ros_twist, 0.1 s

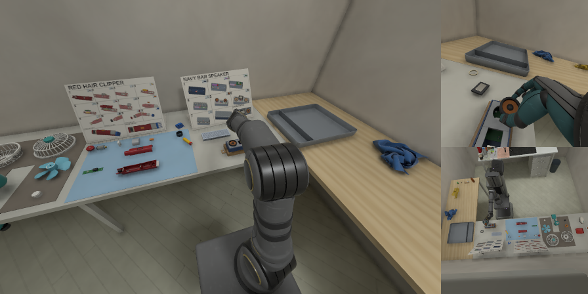R 507 -173 87, 48 -12 -87, -25 -97 0, 23, tips 13 15 104, 13 63 105, 5 37 53. Base. Head -16 44. Camera 19 136 549, 69 -20 -70, -27 -96 0

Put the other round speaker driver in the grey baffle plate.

twist: {linear: {x: 0.046, y: -0.014, z: -0.030}, angular: {x: 0.02, y: 0.07, z: -0.09}}
gripper: {position: 0.008}
thumb: {thumb_x: 0.000, thumb_y: 0.000, thumb_z: 0.000}
index: {index_x: 0.000, index_y: 0.000, index_z: 0.000}
middle: {middle_x: 0.000, middle_y: 0.000, middle_z: 0.000}
cmd_vel: {linear: {x: 0.000, y: 0.000}, angular: {z: 0.00}}
head: {pan: 0.00, tilt: 0.00}
